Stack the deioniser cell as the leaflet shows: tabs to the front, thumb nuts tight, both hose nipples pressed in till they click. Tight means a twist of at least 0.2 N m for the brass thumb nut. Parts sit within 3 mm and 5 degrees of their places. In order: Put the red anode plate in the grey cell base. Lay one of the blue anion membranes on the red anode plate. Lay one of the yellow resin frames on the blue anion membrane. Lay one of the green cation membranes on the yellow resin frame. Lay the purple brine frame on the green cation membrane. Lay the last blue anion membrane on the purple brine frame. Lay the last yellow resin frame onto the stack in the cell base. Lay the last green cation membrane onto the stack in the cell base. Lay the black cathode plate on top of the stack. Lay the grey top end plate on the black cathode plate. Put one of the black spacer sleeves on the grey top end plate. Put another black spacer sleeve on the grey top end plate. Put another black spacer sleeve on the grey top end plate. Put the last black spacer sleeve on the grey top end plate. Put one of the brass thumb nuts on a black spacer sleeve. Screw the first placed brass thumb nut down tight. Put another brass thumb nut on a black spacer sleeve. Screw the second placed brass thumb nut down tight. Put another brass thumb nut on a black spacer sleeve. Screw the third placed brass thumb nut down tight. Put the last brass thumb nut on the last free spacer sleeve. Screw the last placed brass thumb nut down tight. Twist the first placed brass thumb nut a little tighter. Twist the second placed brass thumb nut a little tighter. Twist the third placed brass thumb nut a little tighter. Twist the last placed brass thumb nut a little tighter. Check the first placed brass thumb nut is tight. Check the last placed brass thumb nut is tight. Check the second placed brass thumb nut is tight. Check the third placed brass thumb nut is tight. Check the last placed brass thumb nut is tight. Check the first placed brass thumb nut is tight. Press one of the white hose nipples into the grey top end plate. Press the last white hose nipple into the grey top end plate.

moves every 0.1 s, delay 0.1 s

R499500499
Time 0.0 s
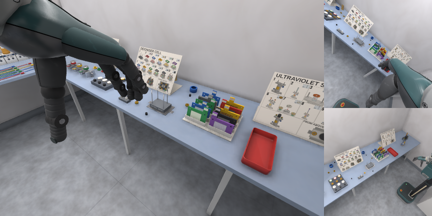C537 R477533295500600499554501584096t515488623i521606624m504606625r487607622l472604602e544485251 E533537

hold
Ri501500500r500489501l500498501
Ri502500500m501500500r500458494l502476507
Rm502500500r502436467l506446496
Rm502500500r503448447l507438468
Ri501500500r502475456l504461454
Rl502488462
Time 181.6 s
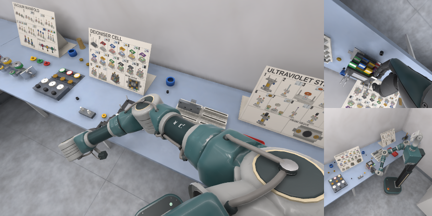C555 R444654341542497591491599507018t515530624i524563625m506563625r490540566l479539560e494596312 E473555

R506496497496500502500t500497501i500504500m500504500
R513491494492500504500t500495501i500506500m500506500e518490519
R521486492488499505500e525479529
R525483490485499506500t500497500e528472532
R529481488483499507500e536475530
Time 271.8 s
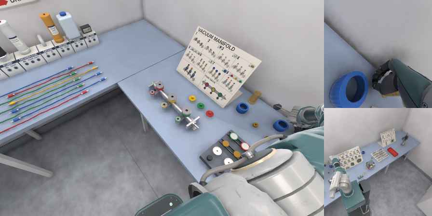C555 R677675336527593476586488549010t515532625i524554627m506559626r490541566l478539560e608568294 E473555

Ri499499498r500500497
Rt501510497i499497498l501500497
Ri499496499r500500497l500500497
Rr500500497
R499497498m500495498l500500498
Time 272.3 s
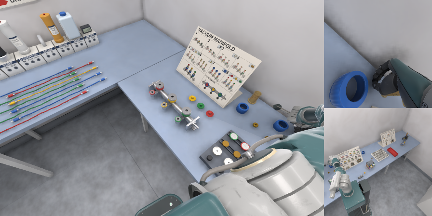C555 R677675336527593476586488549008t515534624i524555626m506559626r490541562l479539556e608568294 E473555

R499493498r500501497l501501498
R499489498l501501498
R498486499r500501497l500501498
R497483499l500501498
R494479500t501510497i499495498r500501498
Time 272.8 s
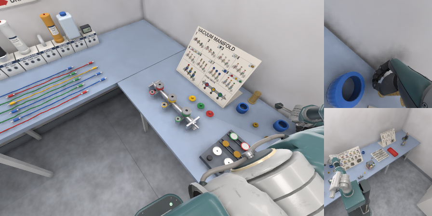C555 R677672335527593476586488549008t515534624i524555626m507559626r490541559l479540553e609564293 E473555

R489476502l500501499
R481475504m499494498r500501499l500501499
R475475506r500501499
R473475507t501511497
R472475506
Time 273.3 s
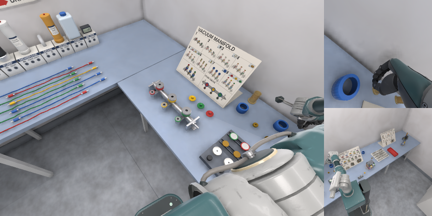C555 R670661337527593476586488549008t515534624i524555625m506558626r490543556l478542551e611552292 E473555

R469475504
R465474499
R460475491
R457477483
R455479477
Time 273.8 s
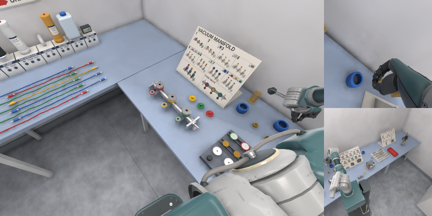C555 R652647337527593476586488550008t515534624i524555626m506558626r490543556l478542551e611535288 E473555

R454480474
R454481471e498479489
R455483469e499481487
R456484466
R459486464
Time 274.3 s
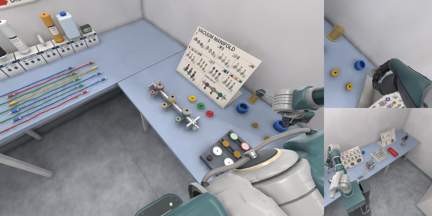C555 R630638324527593476586487550008t515534624i524555626m506558626r490543556l478542551e610523282 E473555

R462488464
R467491467
R473492472
R478494477
R483495482
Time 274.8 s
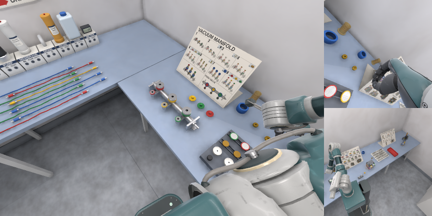C555 R614632309527593476586488550008t515534624i524555626m506558626r490543556l478542551e608517280 E473555

R487497486
R492497491
R495498495
hold
hold
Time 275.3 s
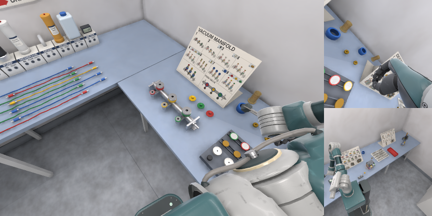C555 R609631304527593476586488549008t515534624i524555626m506558626r490543556l478542551e608517280 E473555

hold
hold
R499500499
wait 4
R499500500
hold
hold
hold
R500500499504500504500
R500499497508500508500
R494498490509500509500
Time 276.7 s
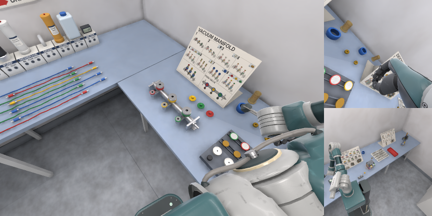C555 R609631304524595479587489549008t515534624i524555626m506558626r490543556l478542551e608514277 E473555

R488499485507500508500
R489500488
hold
hold
hold
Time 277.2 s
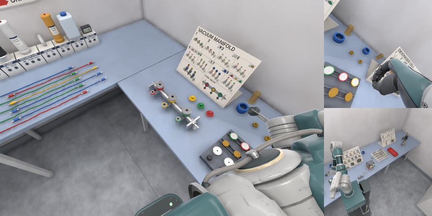C555 R606631300515598486587493548007t515534624i524555626m506558626r490543556l478542551e607512275 E473555

hold
hold
B495498493
B486495482
B474492468
B464489455
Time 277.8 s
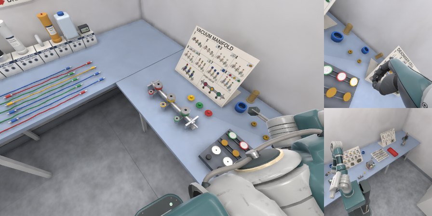C555 R607631300516598486587493548007t515534624i524555626m506558626r490543556l478542551e610511271 E473555

R502499496 B454486443
B447484434
B442484427
Rt500511497m500494497 B439483423
B437483421
